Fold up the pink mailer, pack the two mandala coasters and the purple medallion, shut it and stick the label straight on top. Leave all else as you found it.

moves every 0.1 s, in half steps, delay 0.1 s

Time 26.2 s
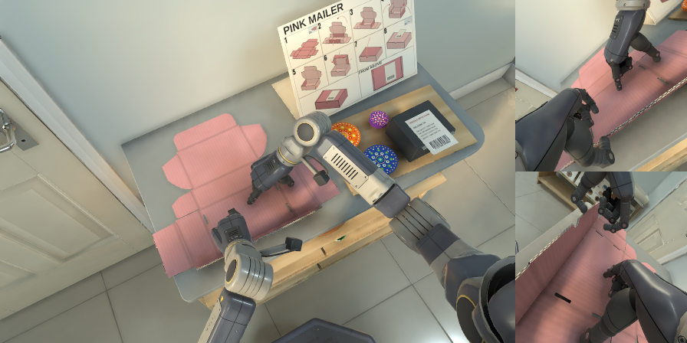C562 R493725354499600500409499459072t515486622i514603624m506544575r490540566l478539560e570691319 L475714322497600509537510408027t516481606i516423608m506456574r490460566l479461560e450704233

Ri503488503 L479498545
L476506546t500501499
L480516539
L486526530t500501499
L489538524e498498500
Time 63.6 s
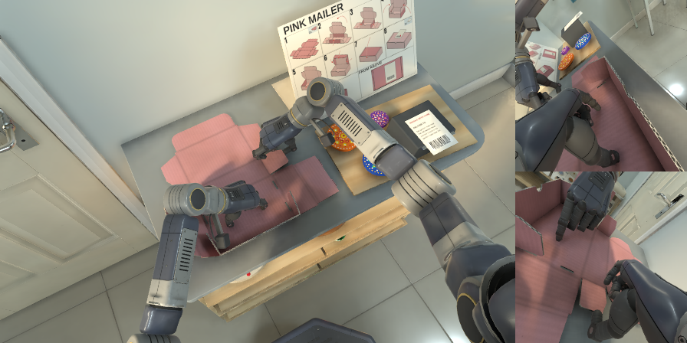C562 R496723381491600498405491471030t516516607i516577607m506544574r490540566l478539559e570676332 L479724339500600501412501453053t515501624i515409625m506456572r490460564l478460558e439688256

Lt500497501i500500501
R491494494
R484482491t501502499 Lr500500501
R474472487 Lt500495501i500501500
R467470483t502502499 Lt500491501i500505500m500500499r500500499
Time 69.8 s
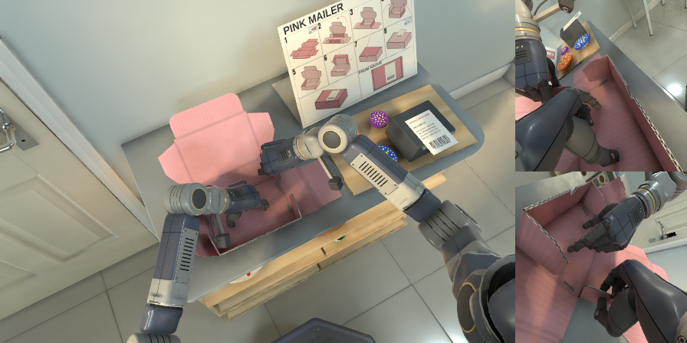C562 R495716367478588541407494463000t515538605i519551609m507544564r490542557l478541551e585692317 L479724339500600501412500453053t515500624i516407625m506456573r490460565l478460559e439688256

R514530470524500511500
hold
hold
hold
Rt504515491i504484488
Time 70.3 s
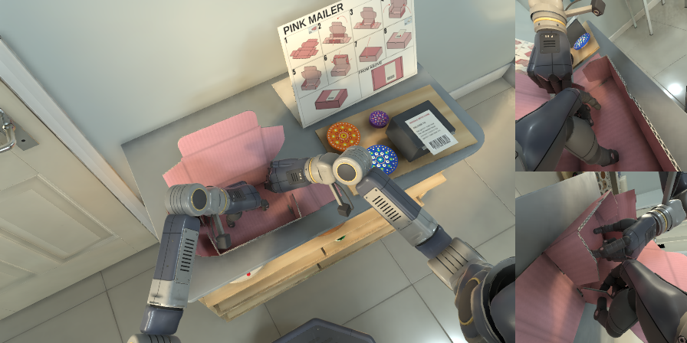C562 R498718362472579554408493462000t516537605i519551608m507545563r490542556l478541551e590701300 L479724338500600501412500453053t514499624i516407625m506456573r490460565l478460559e439688256

R503516507t501506497i501493496
Rt500499500i500501500
R505514507t500498500i500502500
Rt501496501i500503500
R503502505t500496500i499504500
R508466512t500489502i498514500m500501504r500498503l501498502
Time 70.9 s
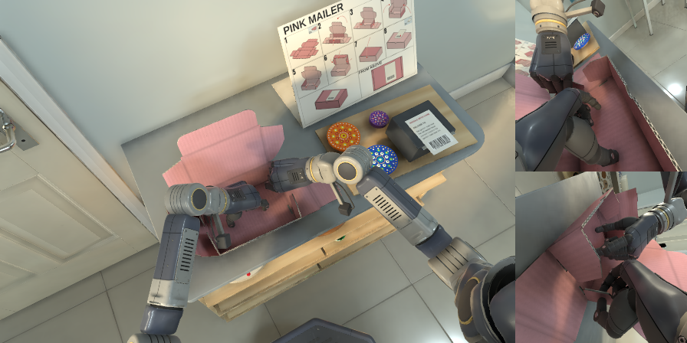C562 R498719363472580554408493462000t515535605i519553608m506546562r490542556l478541551e590701300 L479724339500600501412500453053t515500624i516407625m506456573r490460565l478460559e439688256

R512430521498502500500t500481502i497520499m500499506r500498506l501498505
R508434522485512503500t499481505i497520500m500499508r500500505l501498505
R500460520470522506500t500491501r500500503
R496482518460530506500t501499499m500499505r500500502l500500502
R495492513456534507500i500501499m500499504r500500502l500500502
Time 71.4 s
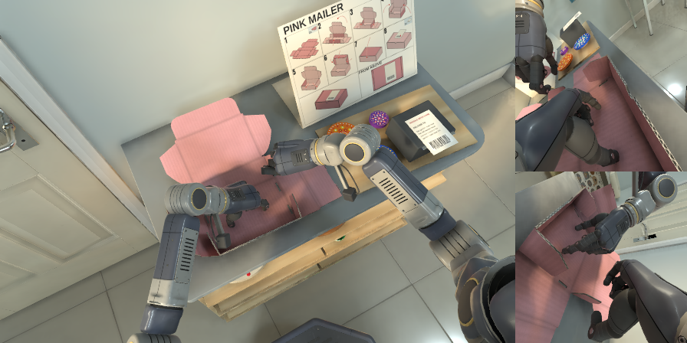C562 R501707367475585546405488472032t515514609i516577608m506545570r490541562l479539556e590696309 L479724339500600501412500453053t515500624i516407625m506456573r490460565l478460559e439688256

R496496511453536509500r500500502
R498496512453536509500r500500502l500500502
R498496510453536509500r500500502
R498496512455536509500e496494511
R498498512455536509500
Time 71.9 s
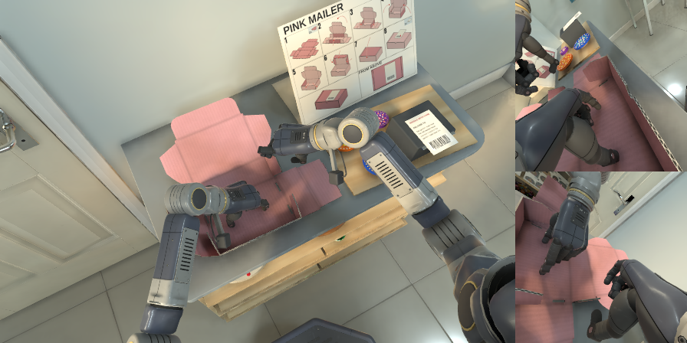C562 R500705368478597513404476513030t516516607i516578607m506544574r490541565l478539559e587694313 L479724339500600501412500453053t515500624i516407625m506456573r490460565l478460559e439688256

R500500512453536509500
R500500512453534509500
R500500512454534507500
R498500512454536507500
R498502510453536509500
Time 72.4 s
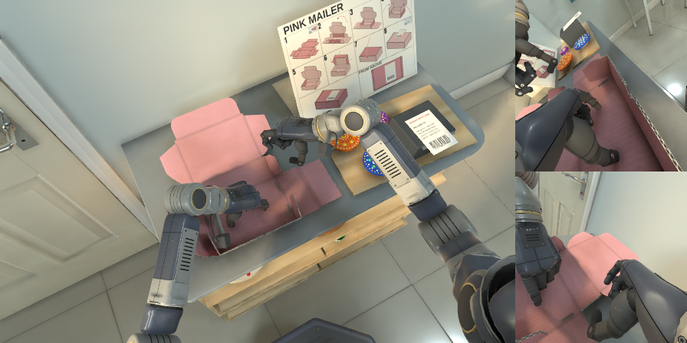C562 R500705370468593479417483553030t516516607i516578607m506544574r490541566l478539559e585693315 L479724339500600501412500453053t515500624i516407625m506456573r490460565l478460559e439688256

R500502510455536509500
R500502510458534508500
R499502506475520505500
R500502502492506500500
hold
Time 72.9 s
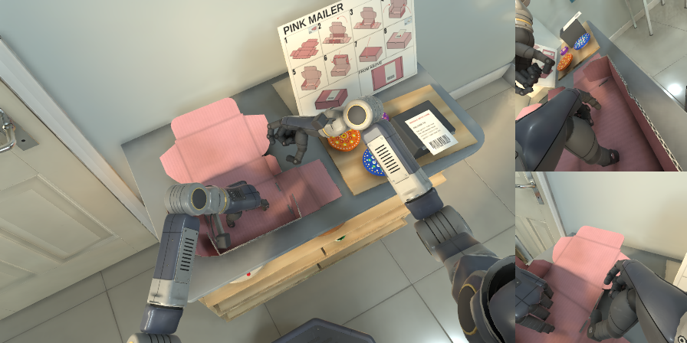C562 R499704372452577459437503578030t516516607i516578607m506544574r490541566l478539559e583694315 L479724339500600501412500453053t515500624i516407625m506456573r490460565l478460559e439688256

hold
hold
hold
R496500501
hold
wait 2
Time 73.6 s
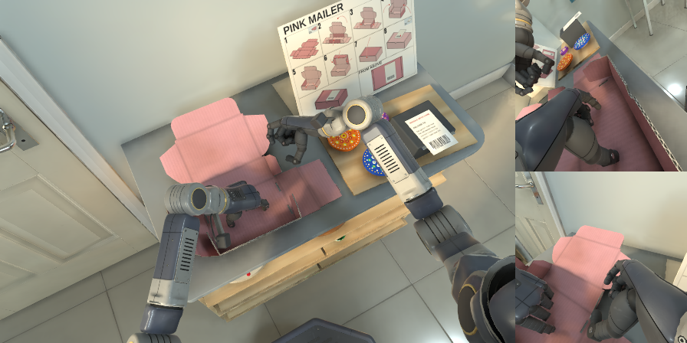C562 R499704372453578458438504578030t516516607i516578607m506544574r490541566l478539559e583693315 L479724339500600501412500453053t515500624i516407625m506456573r490460565l478460559e439688256

Rt500499501i500501503m500500501
Rt501496507i500507510m499501511r500500503l501500501
Rt501487514i502517516m498512532r499501525l501498514
Rt498479514i504521513m498541546r498526551l499510538
Rt498479508i505515506m499554537r497556550l494541546
Rt499487502m500543516r499558527l492562528
Rt500495500i502504500m500526502r500540504l495550505
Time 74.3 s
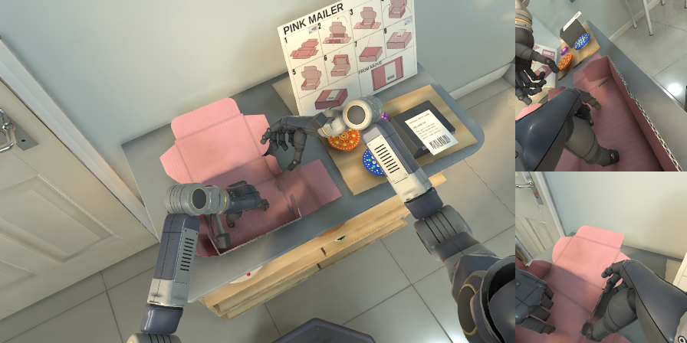C562 R499704372453578458438504578081t515494624i519602625m504580623r488565618l477550600e583693315 L479724339500600501412500453053t515500624i516407625m506456573r490460565l478460559e439688256

Rt500497499m500512499r500518498l499527493
hold
Rl500505497
hold
hold
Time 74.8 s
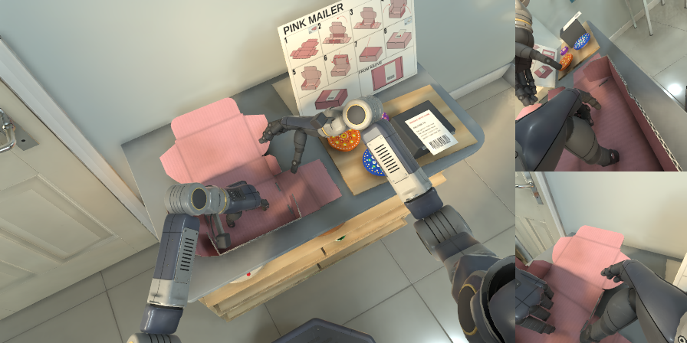C562 R499704372453578458438504578096t515488623i521604625m504606625r487607622l472603603e583693315 L479724339500600501412500453053t515500624i516407625m506456573r490460565l478460559e439688256

hold
hold
Rl500499501
hold
Rl500500501
hold
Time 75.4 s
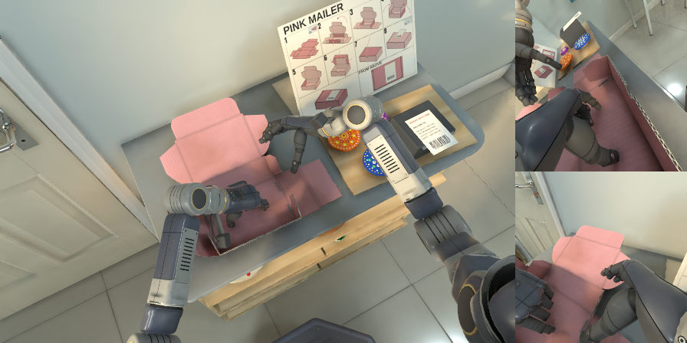C562 R499704372453578458438504578096t515488623i521604625m504606625r487607622l472604602e583693315 L479724339500600501412500453053t515500624i516407625m506456573r490460565l478460559e439688256

hold
hold
R500520498498500500500
R503538496495502497500
R505546497495502495500
R505544495495502495500e506508489
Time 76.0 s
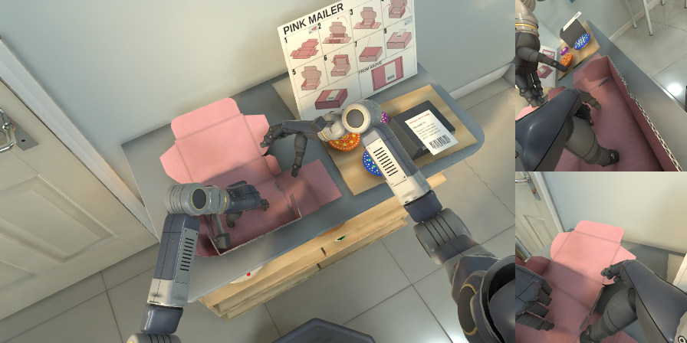C562 R500709371453577457438506578096t515488623i521604625m504606625r487607622l472603603e583695314 L479724339500600501412500453053t515500624i516407625m506456573r490460565l478460559e439688256

R507532487495500497500
R511518478
R512506472507500504500
R513498468515500509500
R513498466514500511500
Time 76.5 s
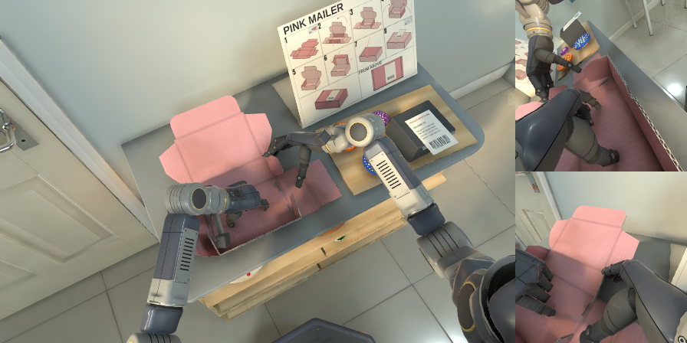C562 R503714366452578459439504579096t515488623i522607624m504606625r487607622l472603603e584698308 L479724339500600500412500453053t515500624i516407625m506456573r490460565l478460559e439688256

R513502466515500509500i499498500
R511504465515500509500i498498501
R509506465513498509500
R510510461511500508500
R511514457507502507500i498498501m502496501
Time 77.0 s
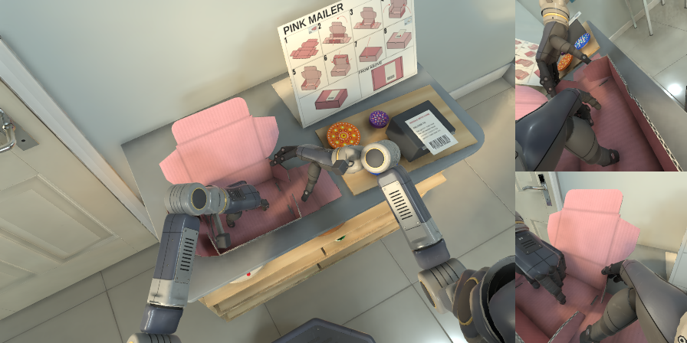C562 R506714357445578470440487579096t515488623i522607624m502610624r487607622l472603603e584706291 L479724339500600500412500453053t515500624i516407625m506456573r490460565l478460559e439688256

R509516457503506505500i498497501m502494501
R506516458500510502500m503492502
R501514464499514504500m504491503
R494508470501520506500m504489502
R483506474499536506500m505488502
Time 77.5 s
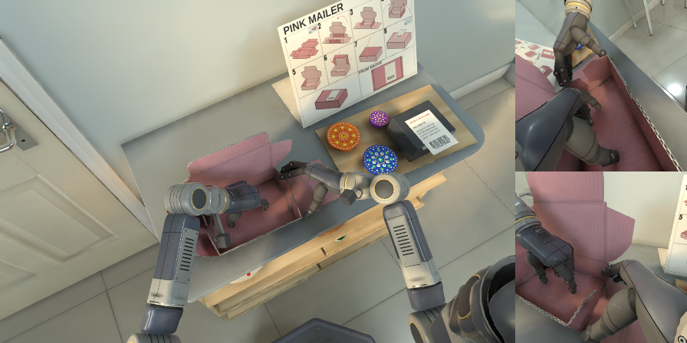C562 R508717348437575481451481585096t515487623i522605625m502612624r487607622l472603603e576711269 L479724339500600501412500453053t515500624i516407625m506456573r490460565l478460559e439688256

R475506475495550503500i497499500m505487502
R471504482496550501500m505488502e451478409
R469502490496544499500i496500500e460478435
R470502496495542497500t501502501i497503499m504488502e463478452
R472502498495538495500i496505498e453476458
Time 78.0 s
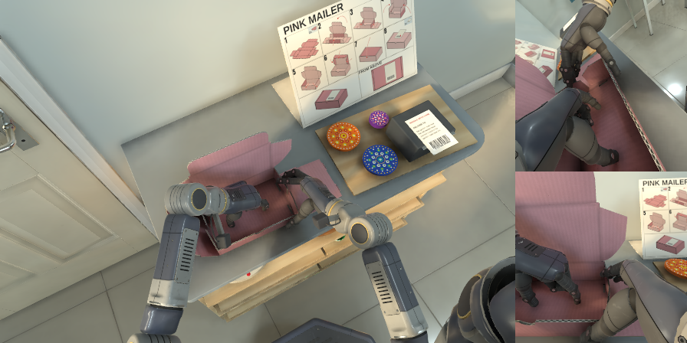C562 R502717345433574508491481598096t515487622i522601626m504608625r487607622l472603603e563707245 L479724339500600501412500453053t515500624i516407625m506456573r490460565l478460559e439688256

R480502500496524497500t501502501i496506498
Rt502503501i496507497m503488502
R495504503i496508497
Rt503505502i496509497
Ri495509497
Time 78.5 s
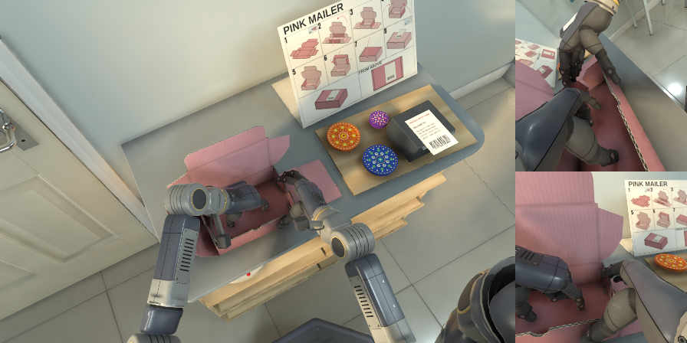C562 R499716345436575517505482598096t513485622i522602625m504608625r487607622l472603603e556703239 L479724339500600501412500453053t515499624i516407625m506456573r490460565l478460559e439688256

Rt504506502i495509496m502487502
Rt504507502m502486502 L494532499
Ri495510496 L495516497498500500500
Rt504507502 L496496497498502502500
Rt504508502i495510495m503484501 L498474498i500502501
Rt503508502i495510495 L503456496500502500500t501501500m500500501r500500501l501501501
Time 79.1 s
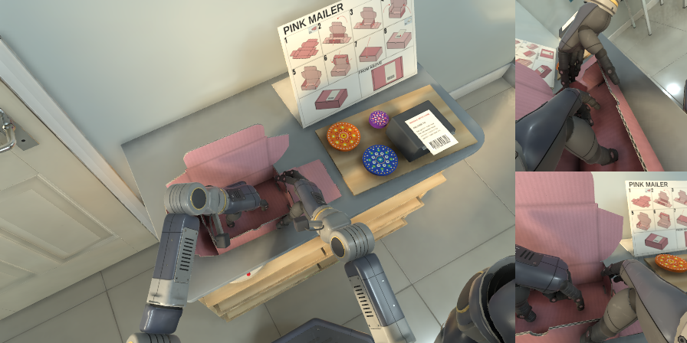C562 R499716345436575517505482598096t515486622i522604625m504609625r487607622l472603603e557703239 L478724338499600499411499454051t514498625i514407625m506456573r490460565l478460559e438688256

Rt501507502i494510495m503483502 L503464495500502500500i500499500
Rt500507502m503482502 L503486496500502500500
Rt499505501
Rt498503500i495511495m503481502
hold
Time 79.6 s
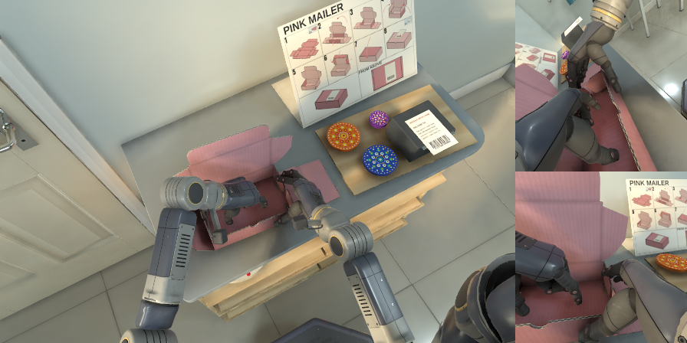C562 R499716345436575517505483598096t518489623i521604625m503609624r487607622l472603603e556703239 L479718338499600499411499455052t515498625i515408625m506456574r490460566l479461560e437686258

Rt497503500i495512494m504480502
L502500500
Rt497504501m504479502
Rm504479502
Ri495512494m504478502
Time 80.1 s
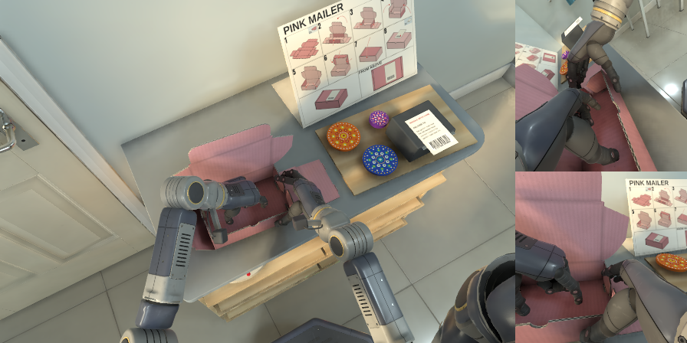C562 R499716345436575517505483598096t516489622i521604625m503609624r487607622l472603603e556703239 L479718338499600499411499455052t515498625i515407625m506456574r490460566l479461560e437686258

Ri495513494
hold
Rt498503500m505477502 L502498498t500499500i500501500
L500474498t500491500i500510500e489486506
Ri495513493m505476502 L498442498t500489500i500512500
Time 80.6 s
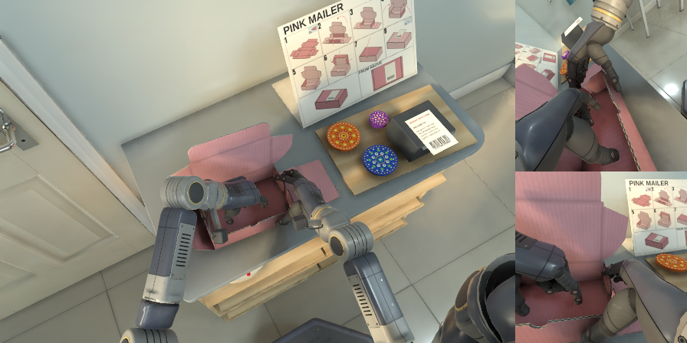C562 R499716345437575517505483598096t515489623i521605625m503609625r487607622l472603603e556703239 L479717338499600499411499455050t515498625i515408625m506456574r490460566l479461560e437686258

Rm505475502 L496414497t499490500i500511500
Rt499503501 L495400495t499490500i500511500
Rt500503501i494514493m505475502 L473410484502502498500t500491500i500505500
Rt500503501m505474502 L443432470507502495500t500498500i500505500
L418460459510502492500t500498500e465504450
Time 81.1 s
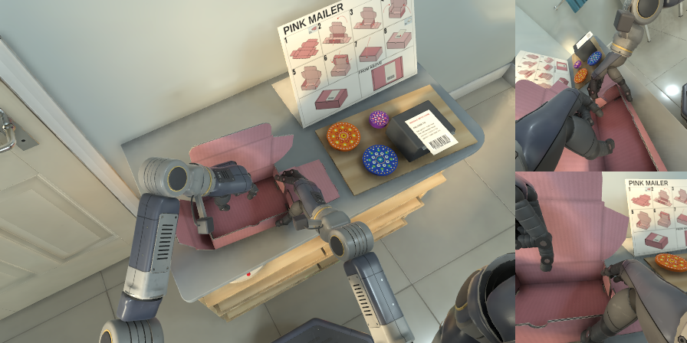C562 R499716345437575517506483598096t515489622i521604625m504608625r487607622l472603603e556703239 L474694336500600501410501456026t515481625i515424626m506456574r490460566l479461560e432678262

L405488453512502490500t501497499i501505499e470516437
Rm505473502 L402502452512504490500t500499500i500501500e479522433
Ri494515492 L402506452512504490500t500499500e484520440
Rt500504501 L403506454512504490500e487514444
Ri493516492m505472501 L403506454512502490500e487508453
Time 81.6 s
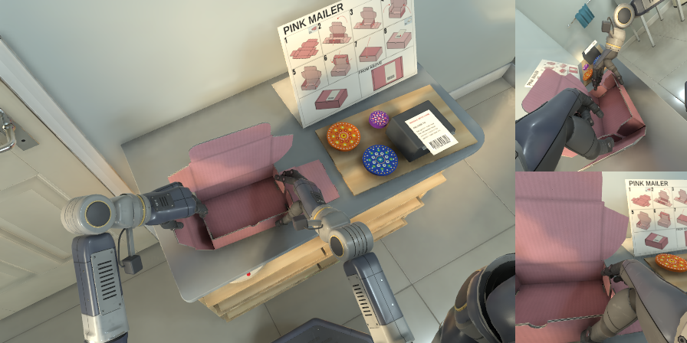C562 R499716345437575517505482598096t515489623i522605625m504608625r487607622l472603603e556703239 L448692324509599513410514459024t515480625i515427626m506456574r490460566l479461560e425682245

L409506457512502492500
Rm505472501 L418504461509502494500
Rt501503501m505471501 L446502473507502495500
Ri493517491
Rm505470501
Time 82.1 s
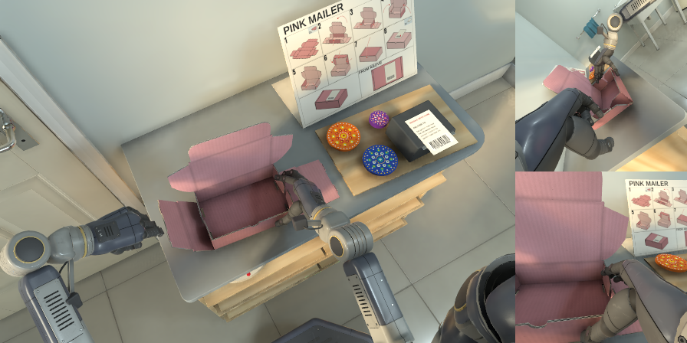C562 R499716345437576517506482598096t515489623i521604625m504608625r487607622l472603603e556703239 L427693314517596523411525462024t515480625i515426626m506456574r490460566l479461560e422683235

L504498501
hold
Rm505469500
Ri492517490
Rt499503500
Ri492518490m505468500
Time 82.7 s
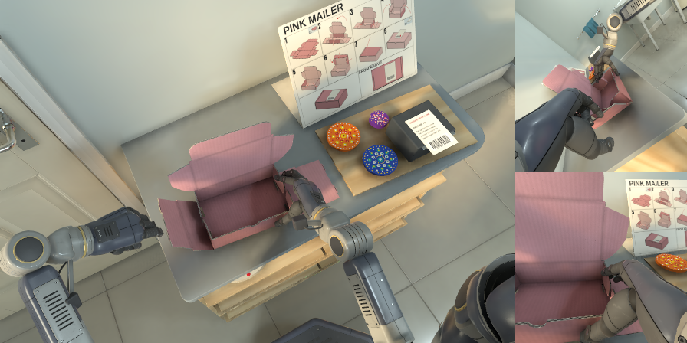C562 R499716345437576517505482598096t516489623i522605625m504608625r487607622l472603603e556703239 L427693315516596522411524462024t515480625i515426626m506456574r490460566l479461560e422683235

hold
Rt499503501
Rm505467500
Rt499504501
Ri492519490
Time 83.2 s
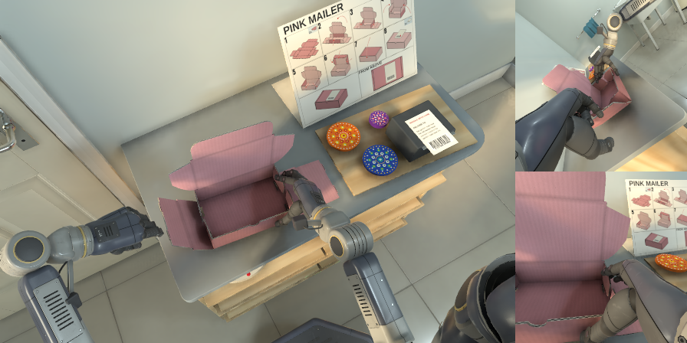C562 R499716345437576517505482598096t516488622i521605625m504608625r487607622l472603603e556703239 L427693315516596522411524462024t515480625i515426626m506456574r490460566l479461560e422683235

hold
Rt499504501i491519489m505466499
hold
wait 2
Ri491519489
hold
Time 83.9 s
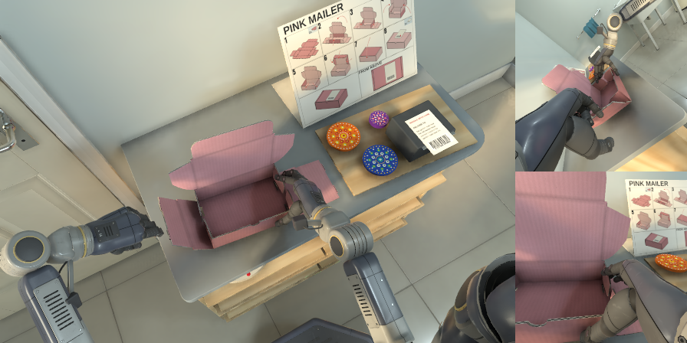C562 R499716345437576517505482598096t515489623i522605624m504608625r487607622l472603603e556703239 L427693315516596522411524462024t515480625i515426626m506456574r490460566l479461560e422683235

hold
hold
Ri490520488
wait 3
Rt498503500
hold
hold
Rt499504501
hold
hold
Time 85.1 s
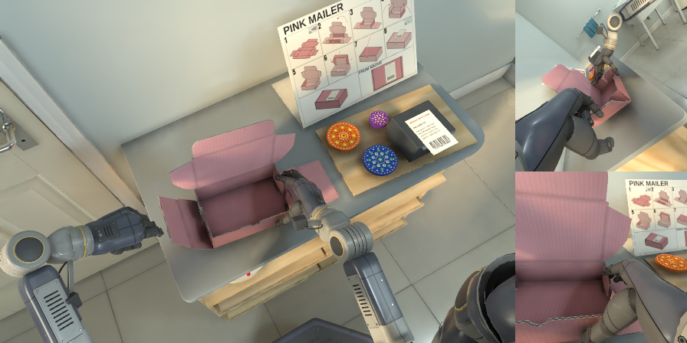C562 R499716345437576517505482598096t515489622i521605624m504608625r487607622l472603603e556703239 L427693315516596522411524462024t515480625i515426626m506456574r490460566l479461560e422683235

hold
hold
Ri489521487
hold
Rt500504501
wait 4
Rm506465499
hold
Rt500504501
hold
hold
Ri489522487
L500500500
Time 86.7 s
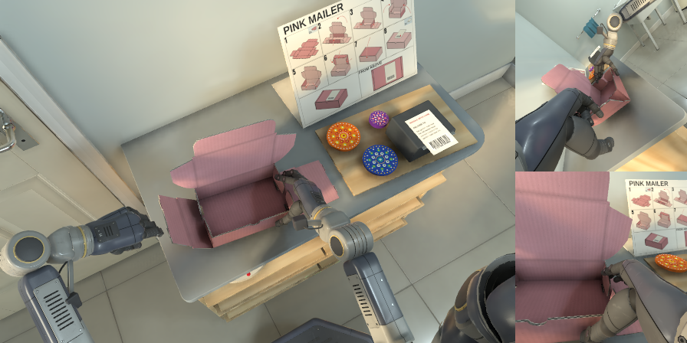C562 R499716345437576517505482598096t515489623i521605624m504608625r487607622l472603603e556703239 L427693315516596522411524462024t515480625i515426626m506456574r490460566l479461560e422683235

R498504498500500498500 L491502502500502500500
R495504495502500492500m506465499 L483506505500504500500
R493504495502498492500t499504501i489521487 L476510505500504500500
R495504497502498492500 L472510507500506502500
R496502497504500493500t499502500i488513490m506477498 L476508507
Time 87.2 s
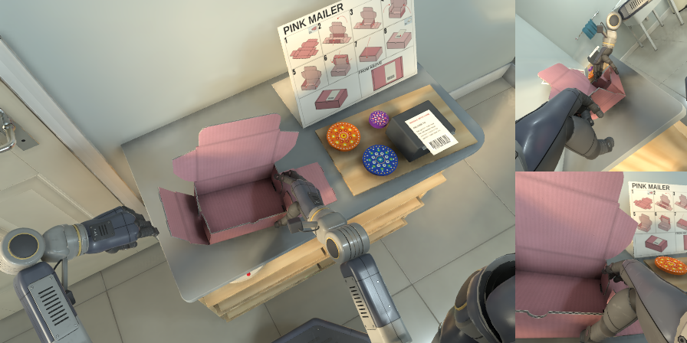C562 R498717345441579518504480598096t515490623i522613621m504597626r487607622l472603603e555703239 L424695316517596522410524464024t515480625i515426626m506456574r490460566l479461560e421681237

R497502495504500493500t500498500i492500498m502493499 L483506505500504500500
R497502495502500490500t500496500i493497501m502500501 L492504500
R496502497502500492500i495494503m500516503
R500502498501500496500i496491505m498524503r501500500
Ri498489506m497526501
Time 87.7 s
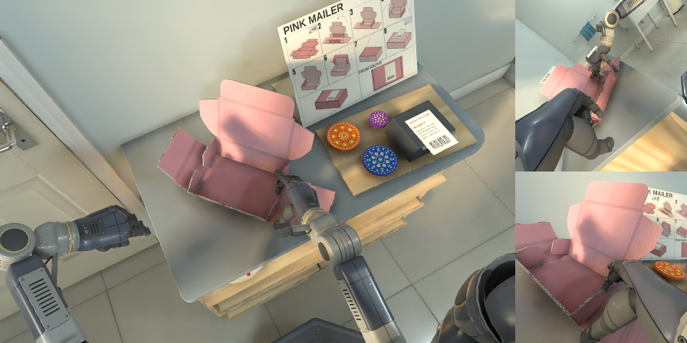C562 R497718344448583521502477597096t515488623i516623615m507576625r487607622l472603603e553702238 L419696317518596521409524467024t515480625i515426626m506456574r490460566l479461560e420678239

Ri499485507m497524499
Ri499484507m497525496
Ri500486505m499520495
R502498500i503496502m500505498
R504498499i506501500m501496501 L502496498
